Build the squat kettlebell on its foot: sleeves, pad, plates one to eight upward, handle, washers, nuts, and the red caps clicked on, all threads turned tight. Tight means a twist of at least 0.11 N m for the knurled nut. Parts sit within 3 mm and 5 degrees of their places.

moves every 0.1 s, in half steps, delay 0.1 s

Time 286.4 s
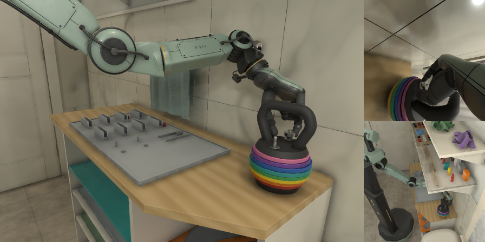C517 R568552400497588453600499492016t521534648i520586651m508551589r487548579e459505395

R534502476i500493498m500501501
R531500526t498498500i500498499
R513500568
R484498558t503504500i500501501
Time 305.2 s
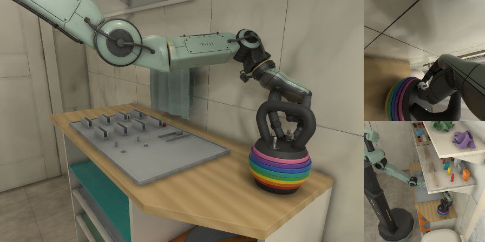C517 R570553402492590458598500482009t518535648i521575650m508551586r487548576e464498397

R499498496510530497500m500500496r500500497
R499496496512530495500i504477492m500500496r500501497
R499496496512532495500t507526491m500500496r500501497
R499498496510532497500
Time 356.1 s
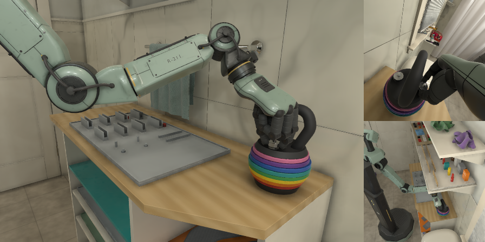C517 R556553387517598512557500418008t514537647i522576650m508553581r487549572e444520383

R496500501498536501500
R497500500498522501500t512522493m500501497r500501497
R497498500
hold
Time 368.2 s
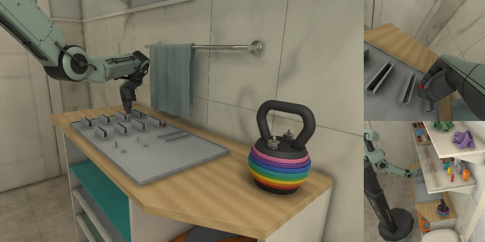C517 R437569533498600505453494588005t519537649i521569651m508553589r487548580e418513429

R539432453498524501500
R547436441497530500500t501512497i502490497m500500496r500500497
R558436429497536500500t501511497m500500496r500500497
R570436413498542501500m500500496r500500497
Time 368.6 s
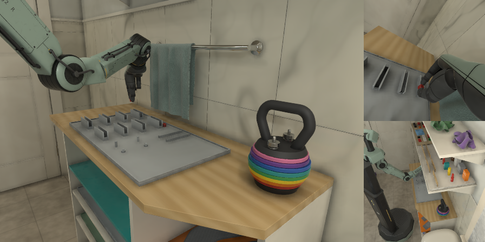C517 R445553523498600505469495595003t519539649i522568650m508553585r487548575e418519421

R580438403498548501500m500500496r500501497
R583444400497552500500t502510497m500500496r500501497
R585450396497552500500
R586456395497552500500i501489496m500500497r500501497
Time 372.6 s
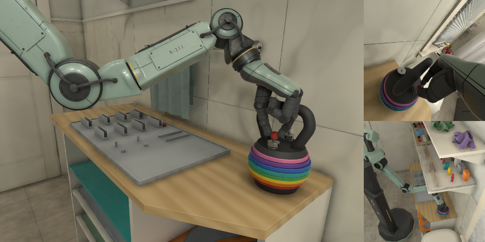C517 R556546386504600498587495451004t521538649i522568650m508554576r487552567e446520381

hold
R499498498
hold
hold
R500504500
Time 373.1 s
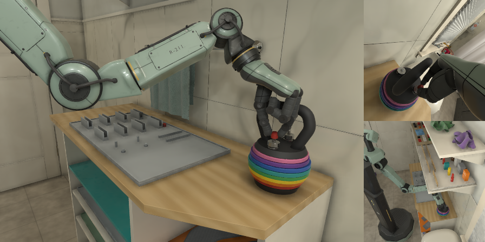C517 R556546386504600498587495451004t521538649i522568650m508554576r487552567e446520381

R500508500t501518495i503484495m500500501r500499501
R500510500t502526491i504477490
R500510500i504476490
R499514498t503526491i505475490m500500499
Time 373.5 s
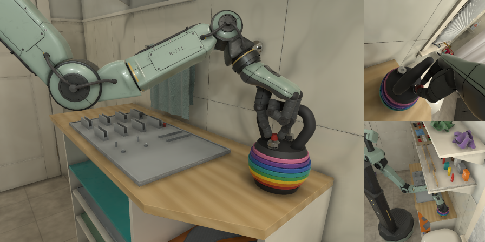C517 R556548386504600498587495451003t520539649i522568650m508554577r487551568e445520381

R499518498t503526491r500501500
Rt506525491i500476489
hold
R499506498
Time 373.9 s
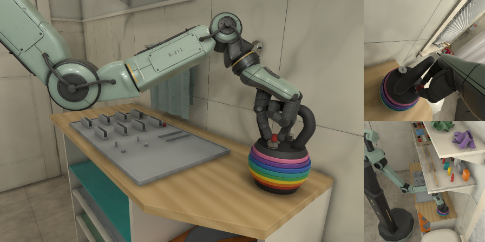C517 R556548386505600498587495451002t517540648i522567650m509554576r487552568e445520381

R499498498
R499494498
R499490498t508526491
Rt507520494i503483493r500500499
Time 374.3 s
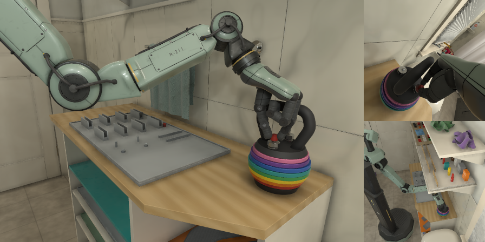C517 R556548386504600498587495451002t517539648i522567650m509554576r487552568e445520381

Rt507521493i503481492
Rt505513496i501492497
Rt500504499i500498500m500500502r500499502
R500506503t500501500i500501501r500499503
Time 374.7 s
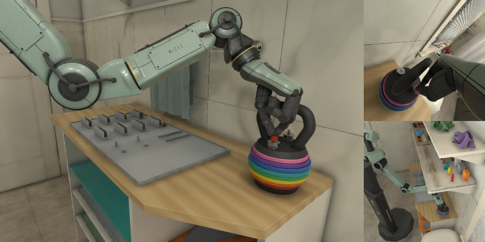C517 R556546385505600498587495451000t520546647i523560647m509554576r487552567e446520381

R498502507t500498500i499505501m500499505r500498505
R497498508t500493501i498513502m499500507r500499506
R498498507t500489501i498517502m500499505r500499507
R500500503t500490501i498515501m500499508r500499507
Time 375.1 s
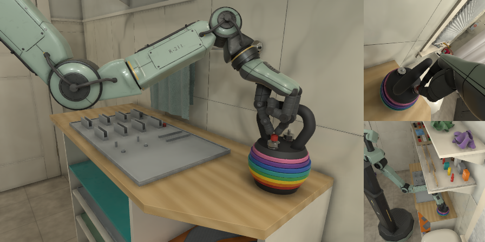C517 R555546386504600498587495451000t520543647i522565649m508553581r487550572e445520382

Rm500498505r500499505
Ri499503500m500499504r500499503
Rm499500502
hold
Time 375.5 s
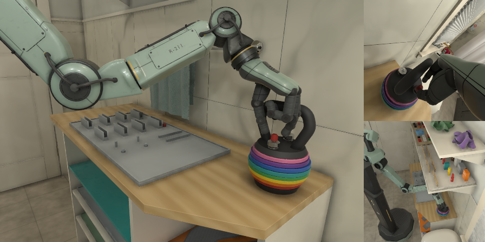C517 R555546387504600498587495451013t520533648i520579650m508552589r487548580e446520382

R500506500m500501501
R500510500
R500514500
R500512500
R498508501
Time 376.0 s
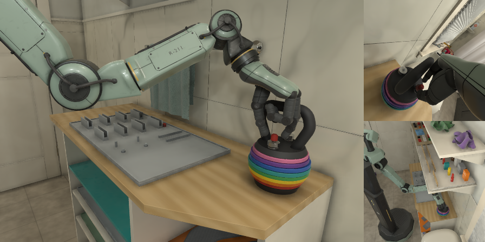C517 R555548387504600498587495451014t520533648i520580650m508552589r487548580e445520382

hold
R500500500
hold
Rt500501500i500498500
R502500499t500504500i501495500
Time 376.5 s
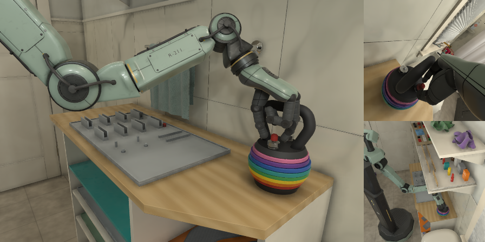C517 R555549387504600498587495451014t520533648i520579650m508553589r487548580e445520381

hold
R502500499t500504500i501495500
Rt500503500i500495500
Rt500503500i500495500
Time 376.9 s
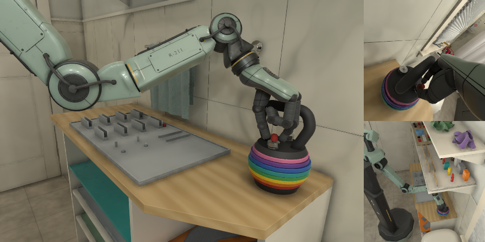C517 R556549386504600498587495451006t520538648i521573650m508553589r487548580e445520381

Rt499503500i500495500
Rt500499500i500499500
Rt500506498i501492497m500500499r500500499
R499496498t502514496i503485495m500499496r500500496
R497494500t502520493i503480492
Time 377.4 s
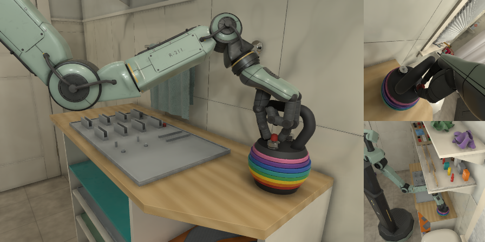C517 R556549386504600498587495451004t520539648i521570650m508553589r487548580e445520381

R498494501t502519494i503481493m500500496r500500496
Rt502519494i504480493m500500496r500500497
Rm500500496r500500497
Rm500500496r500500497
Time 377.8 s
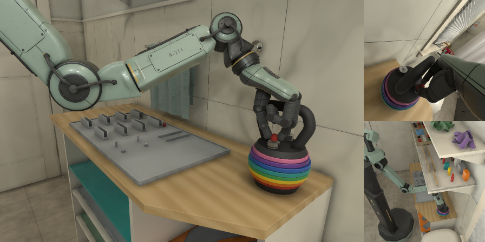C517 R556548386504600498587495451001t520541648i522570650m508552584r487548575e445520381

Rt501514496i501485495m500500498
R500498500t500505499i499495498m500500501r500500501
R500500500t500500499i499500500m500500503
R498502501t501500500i500501500m500500502
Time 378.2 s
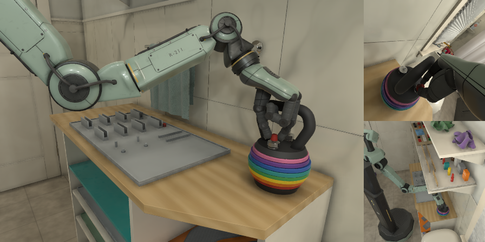C517 R556548386504600498587495451002t520540648i522569651m508552581r487548572e445520381

R497498500t501500500i500501500
R495474497t500499500i500501500
R488450495500498500500t500497499i500502499
R461448504500486500500t500493500i500508499m500500502r500500502
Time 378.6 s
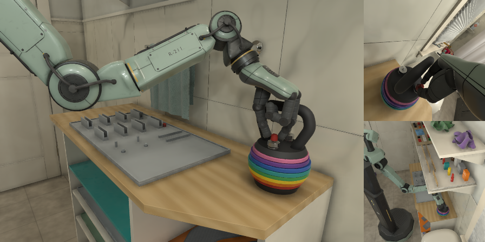C517 R555544386505600498587495451005t520538648i522572651m508552583r487548574e445520381

R430460520498472501500t500490500i499511499m500500503r500500504
R411484550497456503500i498510500r500500505
R403510581495442504500m500500503
R407524598494438502500t500499500m500500503r500500502
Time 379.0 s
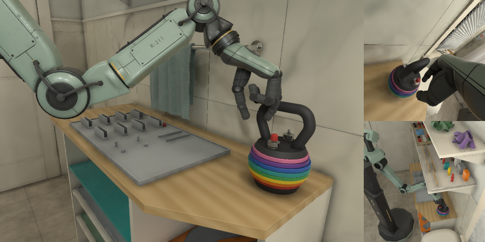C517 R539538394505600497597494475020t520529648i521583650m508552586r487548578e432528381

R415526607496438501500
R422528612496436501500m500500502
R427530615496436501500
R430530615494436500500
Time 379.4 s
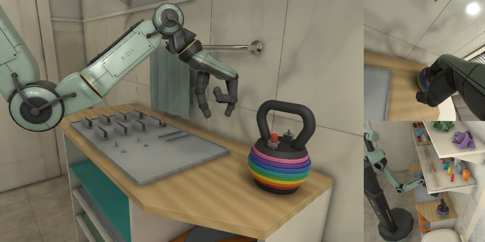C517 R523543414507600495598494517021t520528648i520584650m508552589r487548579e422532382

R430528615493436498500
R426530614495438497500
R423530610495438494500
R421532607493438492500
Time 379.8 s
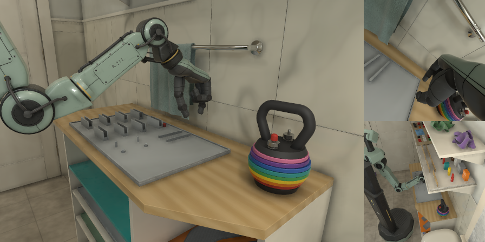C517 R505550442513599493576495565020t520528648i520584650m508552589r487548579e412535384

R421534607494438490500
R428534612495438488500
R436536616495438485500
R445538621497440484500
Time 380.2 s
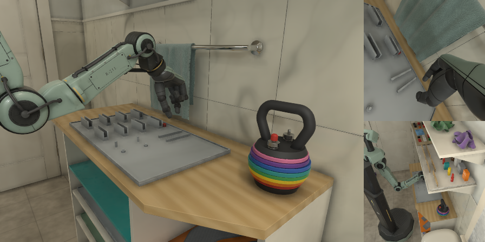C517 R491555463523597495542495590020t520528648i520584650m508552589r487548579e409535387

R456540627497442481500
R469544627499448480500
R477550620501452483500
R487554593502464487500
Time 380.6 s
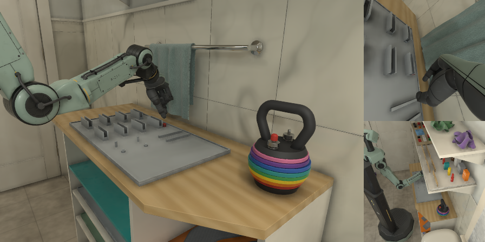C517 R482564491537593504500496600020t520529648i520584650m508552589r487548579e411533396

R494552561502476490500
R498534528503488495500
hold
hold
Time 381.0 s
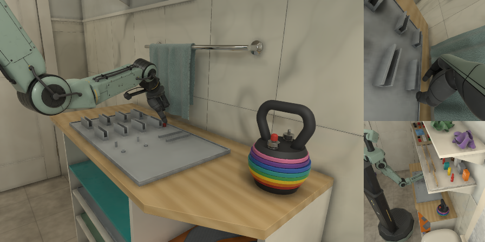C517 R481574506542590512480496598020t520529648i520584650m508552589r487548579e414529403

hold
hold
hold
R500516500t500502500i500497500
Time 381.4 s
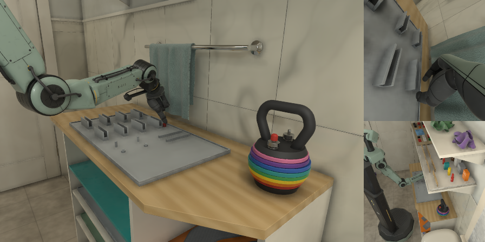C517 R481574506542590513480496598020t520529648i520584650m508552589r487548579e414530403

R500528497t500504500i500495500
R502526499
R500520500t499503500i500495500
Rt499503500i500495500
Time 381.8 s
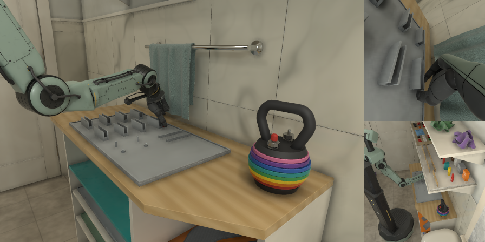C517 R481579505542590513480496598015t520532648i520580650m508552589r487548579e414530402

Ri501495500
Rt501503500i501495500
Rt501504500i501495500
Ri500495500
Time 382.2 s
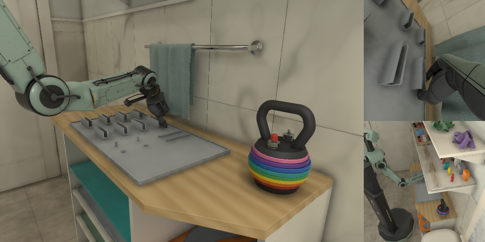C517 R481579505542590512480496598011t519533648i521574650m508552589r487548579e414530402

Rt501505500i500495500
Ri500495500
R501500502t501506500i501495500
R500480500t501506500i501494500
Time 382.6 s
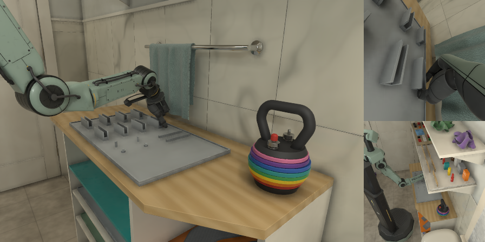C517 R481579505542590512480496598007t519535649i522569650m508552589r487548579e414530402

R502454493502502499500t501504499i501497499
R509438461504512499500t501507498i501493497m500500498r500500498
R520438425506524500500t501508497i501492496m500499496r500500496
R535448399506534500500t501509497i501491496
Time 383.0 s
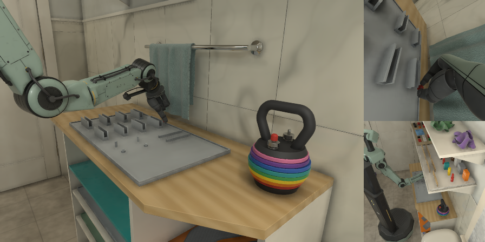C517 R482571502543589512484494599004t519536649i522567651m508552589r487548579e412531400

R547458389506542500500t501510498i501490497m500500496r500500496
R562468388504546499500t501511498m500500496r500500497
R576470395504548499500m500500496r500500497
R588472406504548499500i502490496m500500496r500501497
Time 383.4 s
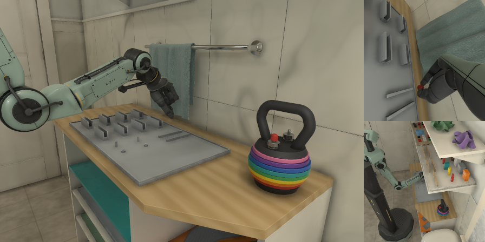C517 R492561478545589504513489598003t519537649i522567650m508552584r487548574e407535388

R599476415502548499500t502510497m500500496r500501497
R610478422502550499500
R615480428503548497500m500501497r500501497
R617482434503546497500
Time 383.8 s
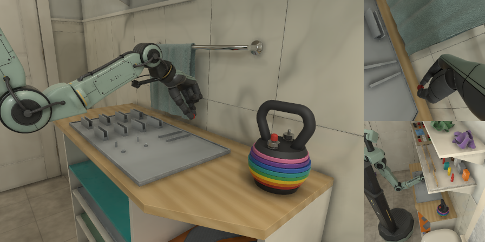C517 R513555458544589490548486587003t519537649i522566650m508552579r487549570e412534387

R618484435503546497500
R618486435502546496500i501491497m500501498r499502499
R620486434500546494500
R615482428499548496500
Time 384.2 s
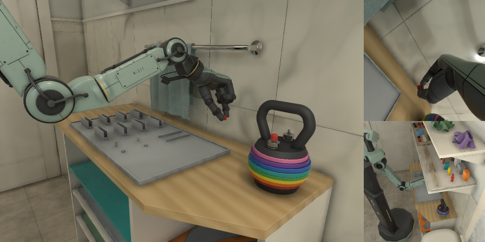C517 R538552443539589479574483565004t519537649i522566650m508553577r487551568e425529391

R607480422499552498500
R594476416497556503500
R579470411495556507500
R561468408495556510500
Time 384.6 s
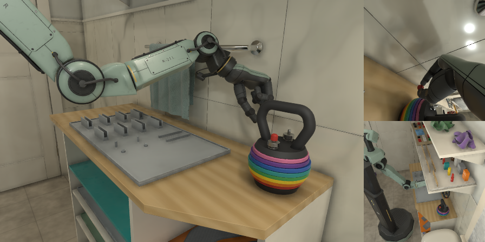C517 R561548425527590465594484532004t519537649i522567650m508553576r486552567e443518396

R544472407496556511500
R523484420498546510500
R506496437498534510500
R498502464497518505500
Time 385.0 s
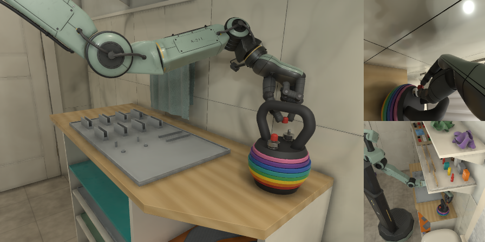C517 R570543406504590457600493493004t519537649i522567650m508553576r486552567e459504397

R499498490498506501500
Rt501509498i501492498m500501500
Rt502506499i501495499
R502500499t502504499i501496499m500500502r501499502
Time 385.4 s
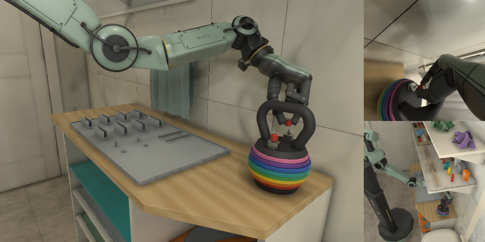C517 R570543401497590456599496485004t519537649i522567650m508554576r486552567e461501397

R504506499m500499504r501498503
R509510498t501505499
R507508499t500505499m500499503r500499502
R503506500
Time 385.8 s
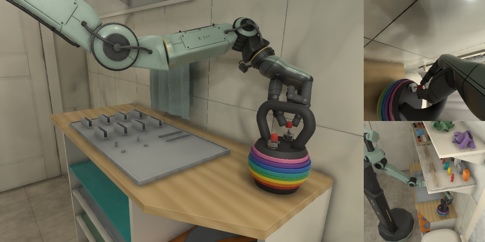C517 R571545401497590456599496485005t520536649i522567650m508553579r487550570e462501397

R498508501
R497508500
hold
hold
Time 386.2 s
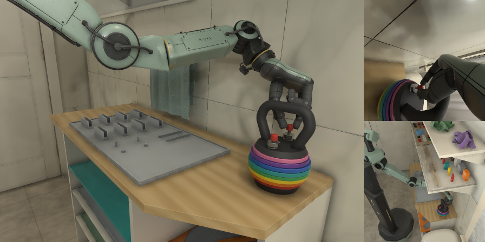C517 R571546401497590456599496485005t519536649i522567650m508553580r487550571e462501397

hold
R500500500
R500502500t501508498i501492497
R500506500t501511497i501490496m500501498r500501499
R500508500t501512497i501489496m500501497r500501498
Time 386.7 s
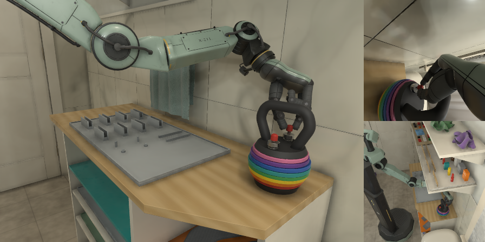C517 R571547401497590456599496485004t519536649i522567650m508553580r487550571e462501397

R500510500r500501497
R500510500i502490497m500500498
R500514500t503513497i502489497m500500498
R500516500501500504500t503515496i502486495
